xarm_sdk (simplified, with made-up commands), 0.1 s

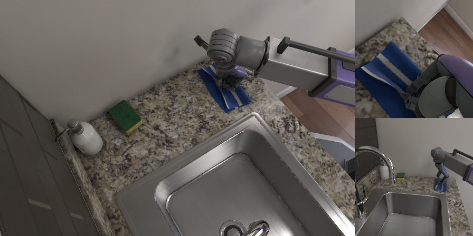R 638 -25 939, 21 25 -95, -60 -73 -33, 0, tips 16 43 121, 21 59 122, 4 55 123, -13 57 120, -28 57 108. Camera 634 484 1709, 13 -42 -90, -97 -23 -4
arm.set_servo_cartesian([638.3, -24.8, 938.9, -161.0, 0.0, -39.5])
arm.set_gripper_position(0)
arm.move_thumb(16.2, 43.0, 121.2)
arm.move_index(21.0, 58.9, 122.1)
arm.move_middle(4.1, 54.7, 123.3)
arm.move_ring(-12.8, 56.7, 120.2)
arm.move_little(-27.9, 57.0, 107.5)

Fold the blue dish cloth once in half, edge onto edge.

arm.set_servo_cartesian([641.0, -22.5, 940.1, -161.0, 0.0, -39.6])
arm.set_gripper_position(90)
arm.move_thumb(15.0, 36.0, 121.8)
arm.move_index(21.0, 57.9, 122.0)
arm.move_middle(4.0, 59.8, 123.1)
arm.move_ring(-12.8, 59.1, 119.1)
arm.move_little(-27.9, 59.8, 107.6)
